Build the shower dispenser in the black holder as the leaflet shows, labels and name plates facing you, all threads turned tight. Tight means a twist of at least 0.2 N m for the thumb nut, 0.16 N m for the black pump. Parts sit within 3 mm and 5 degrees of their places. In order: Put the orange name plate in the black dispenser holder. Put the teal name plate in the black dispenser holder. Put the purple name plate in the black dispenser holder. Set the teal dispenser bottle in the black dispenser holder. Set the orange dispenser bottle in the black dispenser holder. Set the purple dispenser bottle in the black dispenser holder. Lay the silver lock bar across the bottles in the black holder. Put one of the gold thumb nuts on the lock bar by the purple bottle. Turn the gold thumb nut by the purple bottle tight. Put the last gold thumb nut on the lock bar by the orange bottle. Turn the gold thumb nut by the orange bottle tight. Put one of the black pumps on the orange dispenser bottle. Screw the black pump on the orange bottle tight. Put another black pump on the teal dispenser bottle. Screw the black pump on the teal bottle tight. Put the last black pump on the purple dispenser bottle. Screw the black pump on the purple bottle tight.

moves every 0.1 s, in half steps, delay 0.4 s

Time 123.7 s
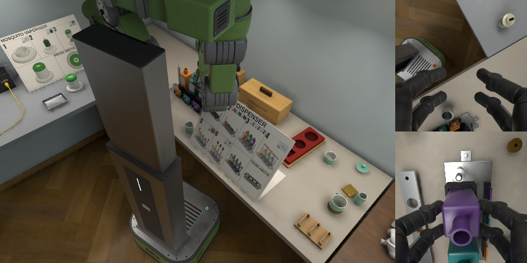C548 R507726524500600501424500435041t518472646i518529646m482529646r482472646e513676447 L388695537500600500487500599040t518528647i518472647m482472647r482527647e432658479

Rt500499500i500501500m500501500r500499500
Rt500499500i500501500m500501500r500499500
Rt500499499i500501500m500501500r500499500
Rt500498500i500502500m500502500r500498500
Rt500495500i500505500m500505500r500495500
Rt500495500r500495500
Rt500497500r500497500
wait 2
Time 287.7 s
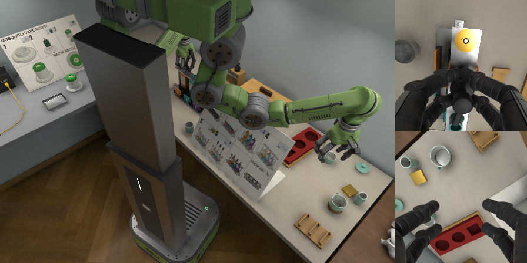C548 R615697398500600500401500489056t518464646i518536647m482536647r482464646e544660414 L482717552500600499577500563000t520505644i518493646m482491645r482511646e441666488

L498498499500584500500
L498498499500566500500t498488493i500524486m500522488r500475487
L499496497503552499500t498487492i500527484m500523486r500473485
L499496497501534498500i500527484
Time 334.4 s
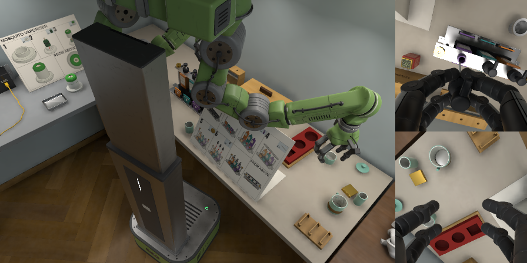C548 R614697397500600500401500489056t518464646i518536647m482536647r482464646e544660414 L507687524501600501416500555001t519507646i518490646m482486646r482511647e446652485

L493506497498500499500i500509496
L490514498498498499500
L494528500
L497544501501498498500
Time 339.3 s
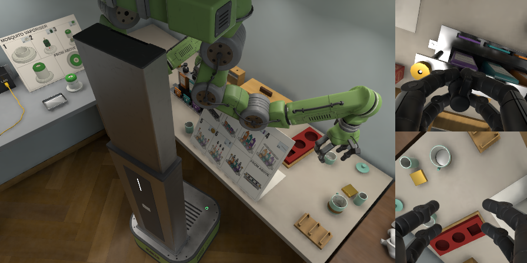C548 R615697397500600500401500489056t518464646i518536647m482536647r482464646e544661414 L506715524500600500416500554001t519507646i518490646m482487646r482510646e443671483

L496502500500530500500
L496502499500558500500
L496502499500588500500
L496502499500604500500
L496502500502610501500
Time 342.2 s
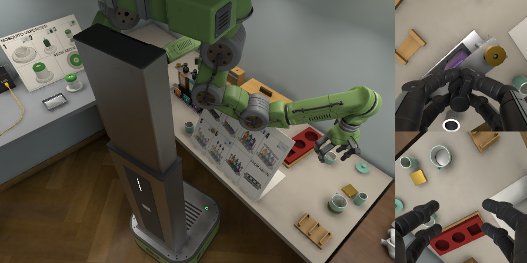C548 R615697397500600500401500489056t518464646i518536647m482536647r482464646e544661414 L506716524500600500496500400000t519506646i518491646m482488646r482510646e442656482

Lt500502500i500499500m500499500r500502500
Lt500502500i500498500m500498500r500502500
Lt500504500i500496500m500496500r500504500
Lt499514500i500489500m500489500r500511500
Lt499522500i500482499m500482499r500518499
L498500499t499516501i500484500m500486500r500513500
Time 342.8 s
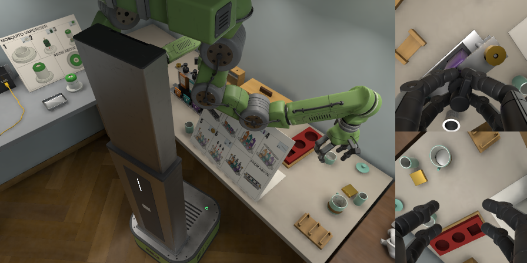C548 R615697397500600500401500489056t518464646i518536647m482536647r482464646e544661414 L506716524500600500497500400003t520508646i518489646m482486646r482512647e441656482

Lt499507500i500492500m500494500r500506500
Li500499501m500502501
Lt500499500
hold
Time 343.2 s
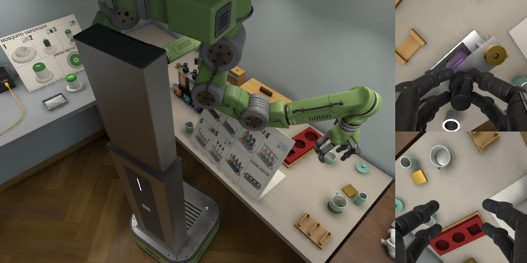C548 R615697398500600500401500489056t518464646i518536647m482536647r482464646e544661414 L506716524500600500497500400025t519521646i518480646m482477646r482521647e441657482

Li500501500m500501500
L496498499500502500500
L496498499500504500500
L497500501500488500500
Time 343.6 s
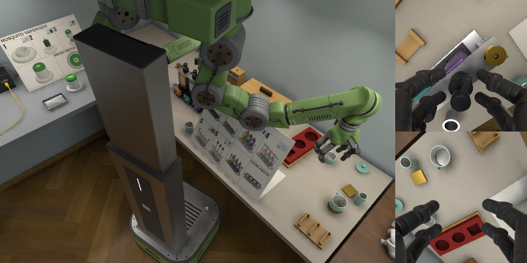C548 R615697397500600500401500489056t518464646i518536647m482536647r482464646e544661414 L506716524500600500497500400040t518528646i518472647m482472647r482527646e441657482

L497500501500464500500
L498498499501434498500
L498498499501406498500
L496500499500392500500
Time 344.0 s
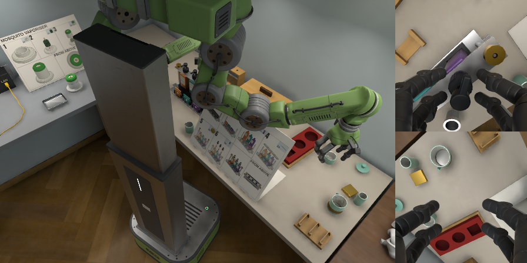C548 R615697397500600500401500489056t518464646i518536647m482536647r482464646e544661414 L506716524500600500496500400039t519527646i518473647m482473647r482527646e441656482

L496500500500390500500
L498500499500390500500
L498500499500388500500
L498498499500390500500
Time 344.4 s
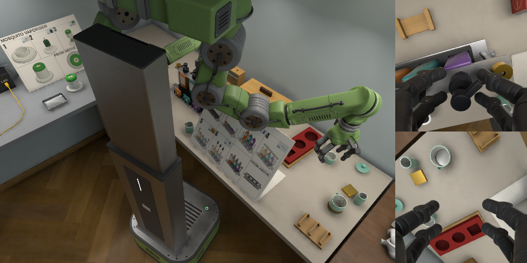C548 R615697397500600500401500489056t518464646i518536647m482536647r482464646e544661414 L506716524500600500549500413039t519527646i518473647m482473647r482527646e441659482

L496498500500390500500
L496500499500388500500
L498500499500388500500
L498498499500390500500
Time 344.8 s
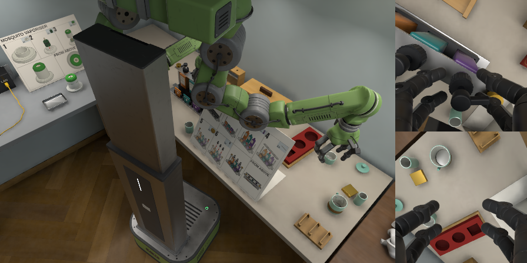C548 R615697397500600500401500489056t518464646i518536647m482536647r482464646e544661414 L506716524500600500597500477039t519527646i518473647m482473647r482527646e442663482

L497498501500390500500
L496500499500390500500
L498500499500390500500
L498500499500388500500
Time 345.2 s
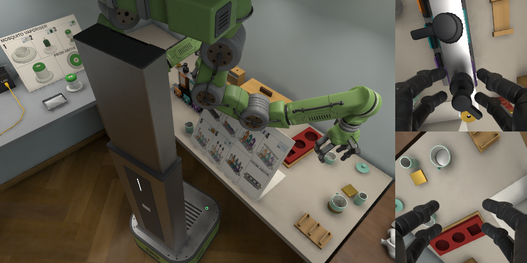C548 R615697397500600500401500489056t518464646i518536647m482536647r482464646e544661414 L506716524500600500583500556039t519527646i518473647m482473647r482527646e442666482

L497500501500388500500
L496500499500388500500
L496500499500390500500
L498498499500390500500
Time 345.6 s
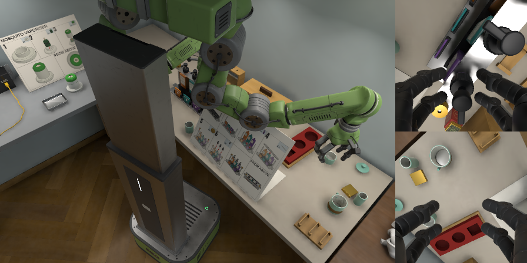C548 R615697397500600500401500489056t518464646i518536647m482536647r482464646e544661414 L506716524500600500515500599039t519527646i518473647m482473647r482527646e443670483

L498498499500388500500
L496500499500390500500
L497500501500390500500
L497498501498388499500
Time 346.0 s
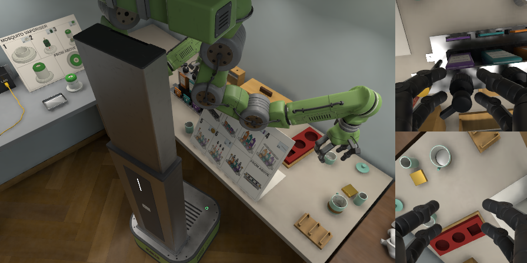C548 R615697397500600500401500489056t518464646i518536647m482536647r482464646e544661414 L506716524500600500437500578039t519527646i518473647m482473647r482527646e444674483

L498498499498388499500
L496500499500390500500
L498500499500390500500
L498498499500390500500
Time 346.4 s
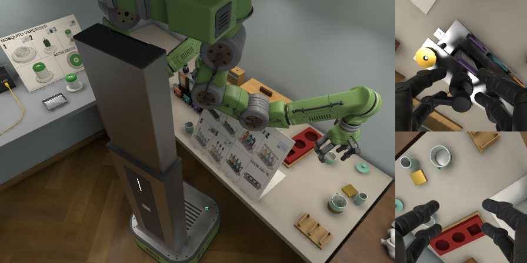C548 R615697397500600500401500489056t518464646i518536647m482536647r482464646e544661414 L506716524500600500400500506039t519527646i518473647m482473647r482527646e445677484

L498498499500390500500
L498500499500390500500
L498500499500390500500
L496500499500422500500
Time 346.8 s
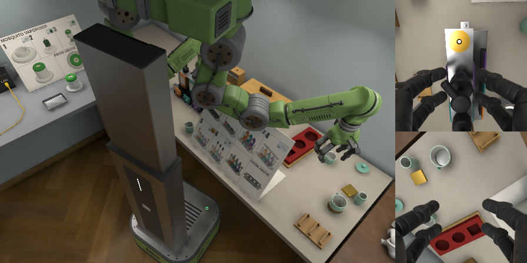C548 R615697397500600500401500489056t518464646i518536647m482536647r482464646e544661414 L506716524500600500428500431039t519527646i518473647m482473647r482527646e445680484

L496498499500466500500
Le495490496
hold
hold
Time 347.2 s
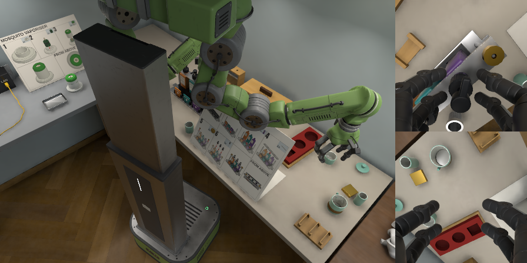C548 R615697398500600500401500489056t518464646i518536647m482536647r482464646e544661414 L507716524500600500499500400039t519527646i518473647m482473647r482527646e446681485

hold
hold
hold
L498500499
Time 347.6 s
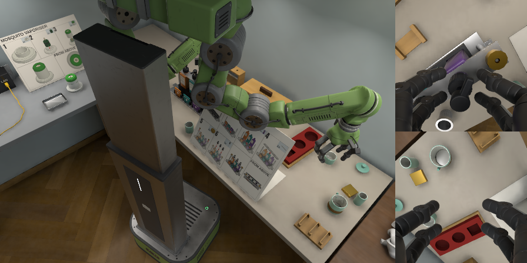C548 R615697397500600500401500489056t518464646i518536647m482536647r482464646e544661414 L506716524500600500506500400039t519527646i518473647m482473647r482527646e446681485

hold
L497500501
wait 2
Lt500497500i500504500m500505500r500496500
Lt500496500i500505500m500506500r500495500
Lt500496500i500505500
Lt500496500i500505500m500506500r500495500
Lt500496500i500505500m500506500r500495500
Lt500496500i500505500m500506500
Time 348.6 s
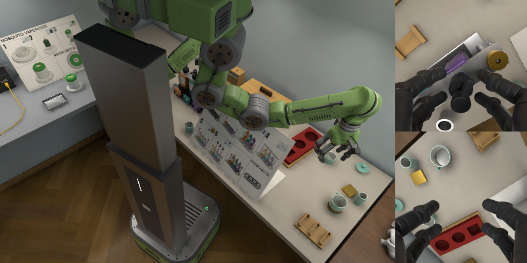C548 R615697397500600500401500489056t518464646i518536647m482536647r482464646e544661414 L506716524500600500506500400037t519527646i518473647m482474647r482527646e446681485

Lt500496500i500505500m500506500r500495500
Lt500496500i500505500m500506500r500495500
Lt500496500i500505500m500506500r500495500
Lt500496500i500505500m500506499r500495500
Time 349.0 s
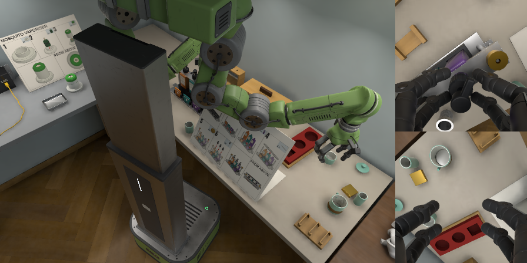C548 R615697397500600500401500489056t518464646i518536647m482536647r482464646e544661414 L506716524500600500506500400026t519521646i518480647m482481647r482521646e446681485

Lt500496500i500505500m500504499r500495500
Lt500496501i500506500m500501500r500495500
Lt500501500i500500499r500494499
Li500500499r500493499
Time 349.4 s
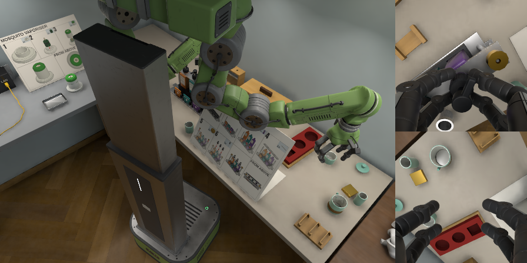C548 R615697397500600500401500489056t518464646i518536647m482536647r482464646e544661414 L506716524500600500506500400015t519516646i518485647m482487647r482515647e446681485

Lm500501499r500493499
Lr500493499
Lt500499500i500502499m500504499r500497499
Lt500496498i500508497m500509496r500492496
Lt500492497i500513495m500514494r500488494
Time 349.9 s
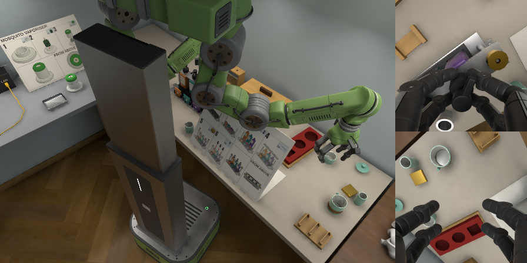C548 R615697397500600500401500489056t518464646i518536647m482536647r482464646e544661414 L506716524500600500506500400012t519515647i518487647m482488648r482512647e446681485

Lt500492497i500514494m500515493r500486493
L498498499501506498500t500496498i500509496m500510496r500489495
L498498499500526500500t500497499
L498498499500552500500i500508497m500509497
L496498499500582500500
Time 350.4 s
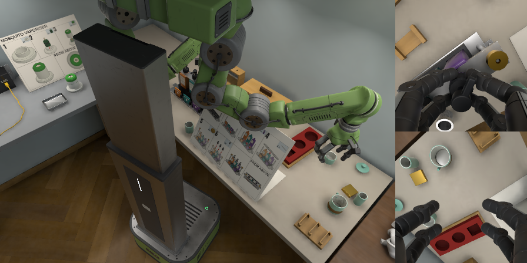C548 R615697397500600500401500489056t518464646i518536647m482536647r482464646e544661414 L506716524500600499506499400009t519513645i518488646m482490646r482510647e446681485

L498498499501602498500
L498498499501610498500t499496498i500510496m500510496r500488495
L498498499500610500500t499495498i500511495m500511495r500487494
L496498499500610500500t499494498i500513495m500512495r500485494
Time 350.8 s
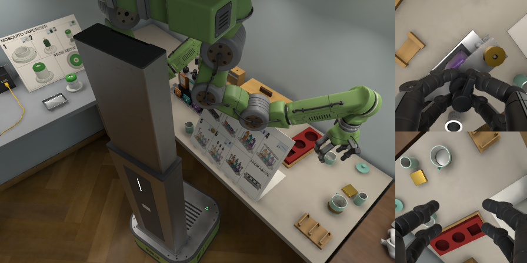C548 R615697398500600500401500489056t518464646i518536647m482536647r482464646e544661414 L507716524500600500486500401008t519512645i518489646m482491646r482510647e446680485

L496498499500610500500
L498498499500610500500
L498498499500612500500
L498498499498612499500
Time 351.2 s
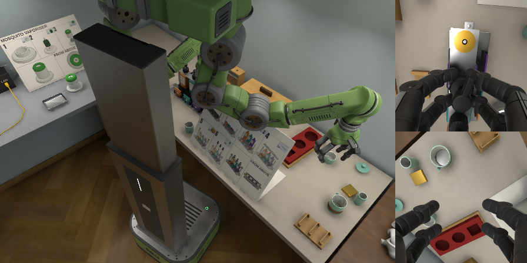C548 R615697397500600500401500489056t518464646i518536647m482536647r482464646e544661414 L507716524500600500420500440008t519512645i518489646m482491646r482509647e445678484

L498498499500610500500
L496498499501610498500
L496498499501610498500
L496498499500610500500
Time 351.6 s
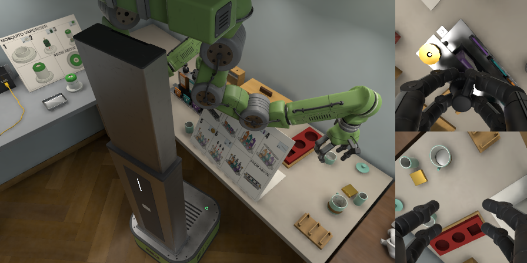C548 R615697397500600500401500489056t518464646i518536647m482536647r482464646e544661414 L507716524500600500402500517007t519512646i518489646m482491646r482509647e444675484

L498500499500612500500
L498500499500612500500
L496498499500610500500
L496498499500610500500
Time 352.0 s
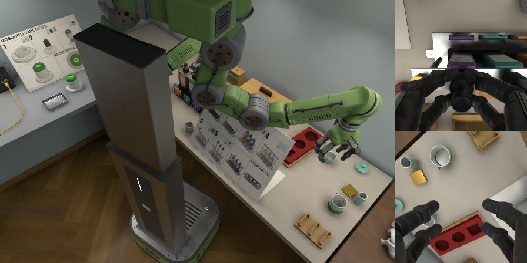C548 R615697398500600500401500489056t518464646i518536647m482536647r482464646e544661414 L506716524500600500445500584007t519512646i518489646m482491646r482509647e443673483

L497498501500610500500
L497498501500612500500
L496498499501612498500
L496498499499610497500
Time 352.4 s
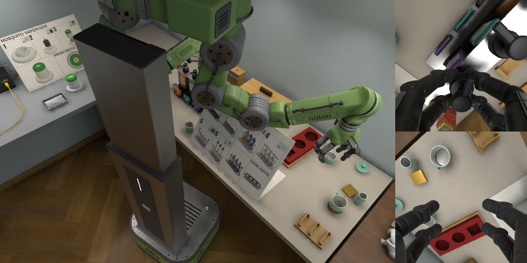C548 R615697397500600500401500489056t518464646i518536647m482536647r482464646e544661414 L507717524500600500524500597007t519512645i518489646m482491646r482509647e443669483

L496498499498610499500
L497498501500610500500
L498498499501612498500
L498498499501612498500
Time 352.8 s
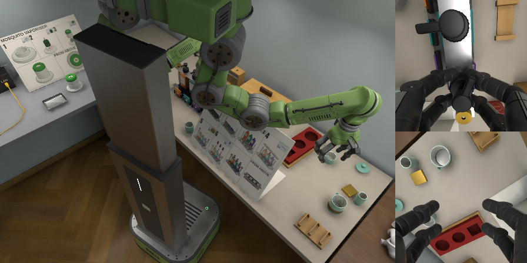C548 R615697398500600500401500489056t518464646i518536647m482536647r482464646e544661414 L507717524500600500588500548007t519512646i518489646m482491646r482509647e443666483

L496498499500610500500
L496498499500610500500
L498498499501610498500
L498498499501610498500
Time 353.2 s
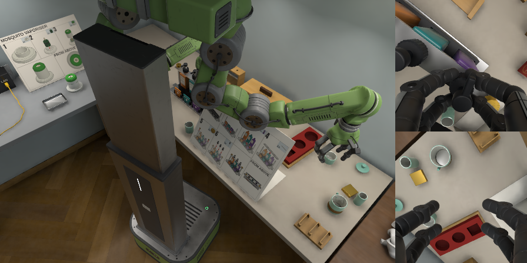C548 R615697398500600500401500489056t518464646i518536647m482536647r482464646e544661414 L507717524500600500595500469007t519512645i518489646m482491646r482509647e442663482

L496498499500596500500
L498498499500558500500
L498498499
Lt500496499i500510496m500508497r500489495
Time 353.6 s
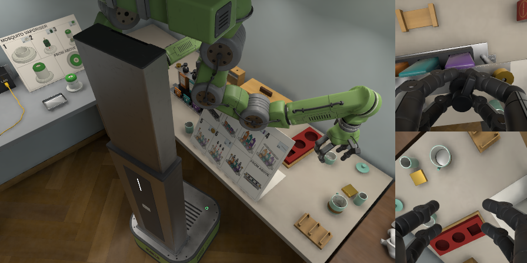C548 R615697398500600500401500489056t518464646i518536647m482536647r482464646e544661414 L507717524500600500542500409007t519512645i518489646m482491646r482509647e442660482

Lt500497499i500509496r500490495
Lt500498499i500506498m500505498r500493497
Lt500499499i500501499m500501499r500498499
Lt500500499i500499500m500499500r500501500
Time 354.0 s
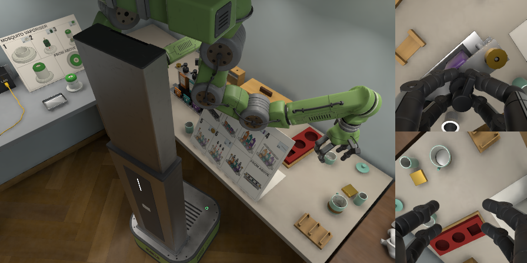C548 R615697397500600500401500489056t518464646i518536647m482536647r482464646e544661414 L507717524500600500497500400007t519512646i518489646m482491646r482509647e442658482

Lt500501500i500499500m500499500
Lt500502500i500499500m500499500r500501500
Lt499503500i500498500m500498500r500502500
Lt499508500i500493499m500490499r500509499
Lt499516500i500486499m500482499r500518499
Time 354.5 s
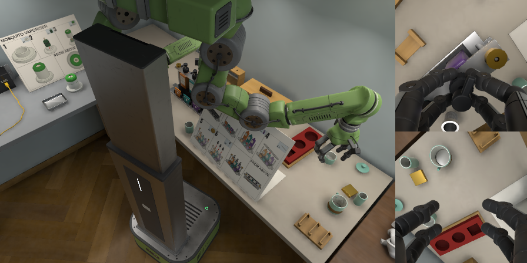C548 R615697397500600500401500489056t518464646i518536647m482536647r482464646e544661414 L507717524500600500498500400010t519513645i518487647m482490647r482511647e442658482

Lt500513501i500483499m500480499r500517499
Lt500506501i500490500m500488500r500510500
Li500497501m500497501r500502501
Lm500502500r500499500
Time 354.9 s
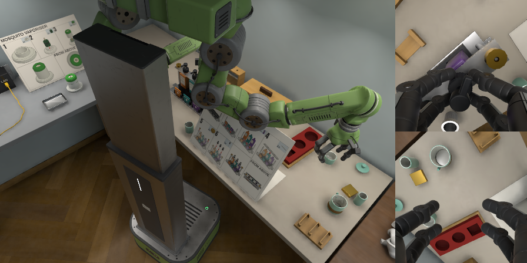C548 R615697397500600500401500489056t518464646i518536647m482536647r482464646e544661414 L507717524500600500498500400019t518518646i518483646m482485646r482515647e442658482

Lt500499500i500502500m500503500r500499500
Lm500502500
Li500501500
L496500500500504500500
L496500500500498500500
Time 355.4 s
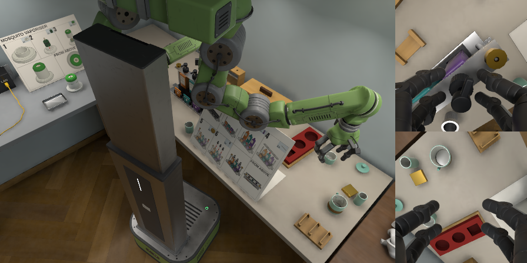C548 R615697397500600500401500489056t518464646i518536647m482536647r482464646e544661414 L507717524500600500498500400039t518527647i518472647m482472646r482527647e442658482

L498498499500476500500
L498498499500448500500
L498500499500420500500
L497500501500400500500
L496498499500392500500
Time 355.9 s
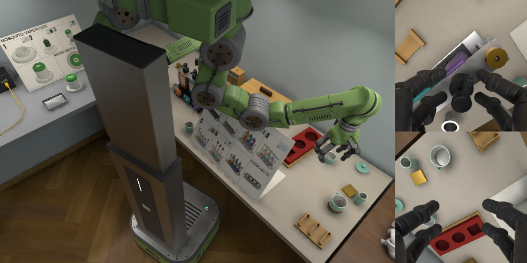C548 R615697397500600500401500489056t518464646i518536647m482536647r482464646e544661414 L506717524500600500500500400038t518527647i518473647m482473646r482527647e442658482

L496498499501390498500
L497500501500390500500
L497500501500390500500
L498498499500392500500
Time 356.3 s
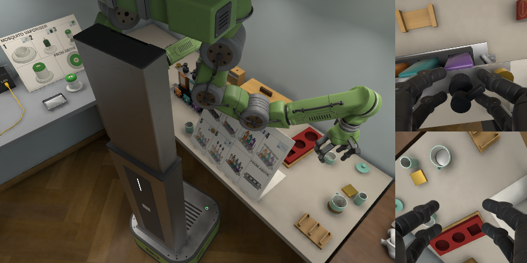C548 R615697397500600500401500489056t518464646i518536647m482536647r482464646e544661414 L507717524500600500558500419038t518527647i518473647m482473646r482527647e442660482

L496498499500390500500
L498498499500390500500
L496500500500390500500
L496500499500390500500
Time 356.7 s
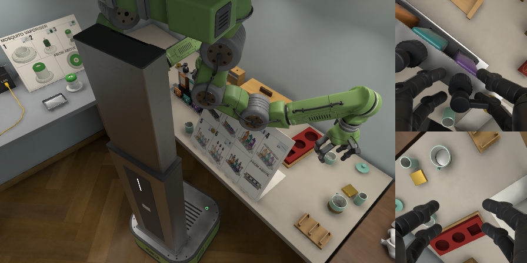C548 R615697397500600500401500489056t518464646i518536647m482536647r482464646e544661414 L507717524500600500599500487038t518527647i518473647m482473646r482527647e442664482

L498500499500390500500
L498500499500392500500
L497498501499404502500
L496498500499444502500
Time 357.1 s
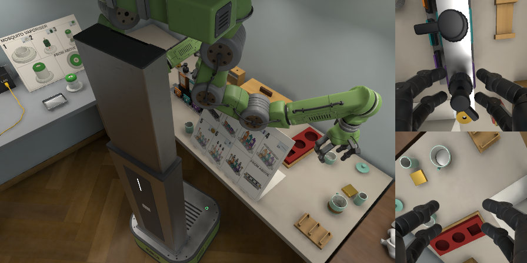C548 R615697397500600500401500489056t518464646i518536647m482536647r482464646e544661414 L506717524500600500577500564038t518527647i518473647m482473646r482527647e443668483

L498498499500482500500
L496500499
L496500499
Lt500496500i500504500m500503500r500496500
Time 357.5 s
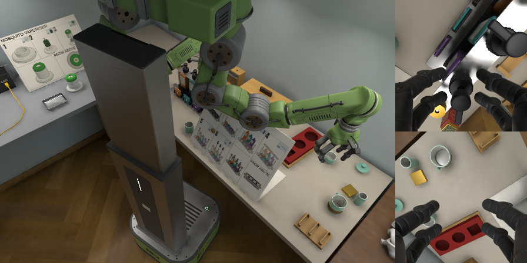C548 R615697397500600500401500489056t518464646i518536647m482536647r482464646e544661414 L507717524500600500515500599038t518527647i518473647m482473646r482527647e443671483

Lt500495500i500505500m500505500r500495500
Lt500495500i500505500
Lt500495500i500505500m500504500r500495500
Lt500495500i500505500m500504500r500495500
